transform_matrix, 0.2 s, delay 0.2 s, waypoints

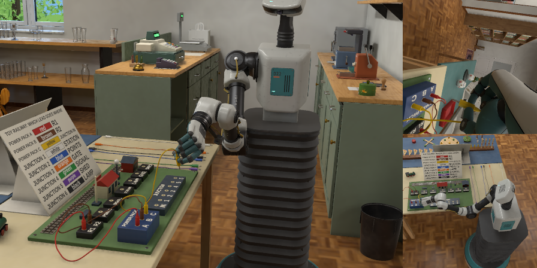R 653 -281 970, 49 -68 -55, 80 60 -2, 0, tips 19 36 106, 19 56 107, 6 45 63, -10 43 56, -22 42 51. Base. Camera 1941 48 1416, -95 -18 -26, -20 98 2
matrix: -0.340 0.801 0.493 0.653 0.429 0.598 -0.677 -0.281 -0.837 -0.019 -0.547 0.970; gripper: 0.000; thumb: 0.019 0.036 0.106; index: 0.019 0.056 0.107; middle: 0.006 0.045 0.063; ring: -0.010 0.043 0.056; little: -0.022 0.042 0.051
base: 0.000 0.000 0.000

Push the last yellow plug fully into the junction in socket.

matrix: -0.272 0.812 0.516 0.640 0.367 0.583 -0.725 -0.298 -0.890 -0.008 -0.457 0.921; thumb: 0.020 0.052 0.096; index: 0.022 0.040 0.098; ring: -0.010 0.042 0.057
